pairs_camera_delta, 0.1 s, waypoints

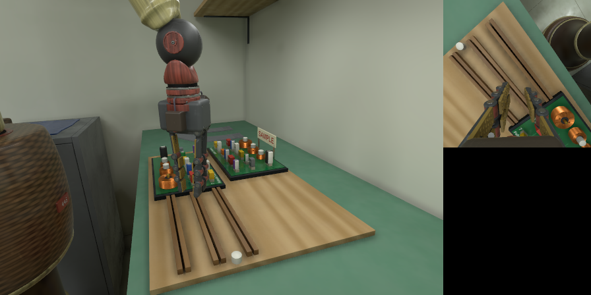R -67 77 519, 3 95 32, -94 -8 32, 30. Camera 325, -4 -95 -31

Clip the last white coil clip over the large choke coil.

position x=+45 y=+21 z=-68 rotation rx=+0.6 ry=+26.0 rz=+8.5
